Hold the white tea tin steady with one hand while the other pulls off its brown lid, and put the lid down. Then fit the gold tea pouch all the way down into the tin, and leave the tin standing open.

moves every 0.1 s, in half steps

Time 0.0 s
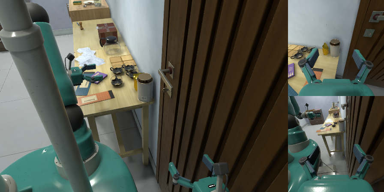C538 R529629332470518594595509529096e517557257 L446629454588511546546503411096e411553414

R500498500 L500498500
L503500502499500502500
L510506507498500503500
L523516515496502509500
L537526523492504514500
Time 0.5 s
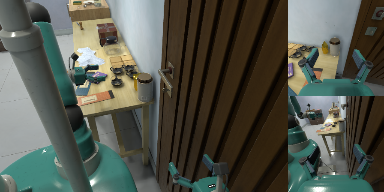C538 R529629332470518594595509529096e517557257 L450632457588517544544502410096e412553414

L551534532491504518500
L563542540487504523500
L569548545485504526500
L570550546487504528500
L569550545487504528500
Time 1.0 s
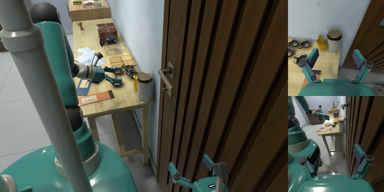C538 R530629332470518594595509529096e517557257 L467645468584541537540501408096e419554418

L569550545487504528500
L561546542489504524500
L553538536491504521500
L538526526493502515500
L523516515494500511500
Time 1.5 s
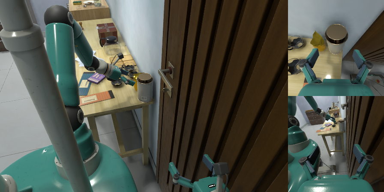C538 R530629332470518594595509529096e517557257 L482655478576559529536500407096e426559426

L512508507498500506500
hold
hold
hold
hold
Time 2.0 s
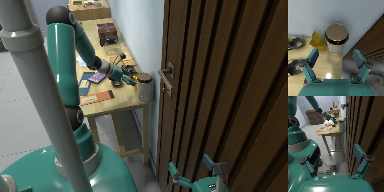C538 R530629332470518594595509529096e517557257 L483656478574560529536500407096e427559426

hold
L498496499
hold
hold
hold
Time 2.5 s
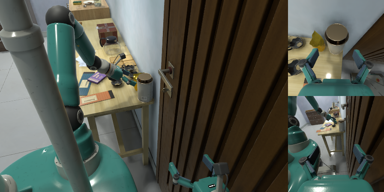C538 R530629332470518594595509529096e517557257 L483656478574560529536500407096e427559426

L505504504
L515510507
L529520512
L539530515
L545534517
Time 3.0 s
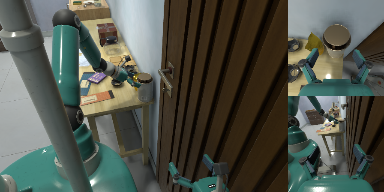C538 R530629332470518594595509529096e517557257 L490662481574560529536500407096e430563431

L544534518
L539530515
L533524513500500500500
L524518511
L518512506
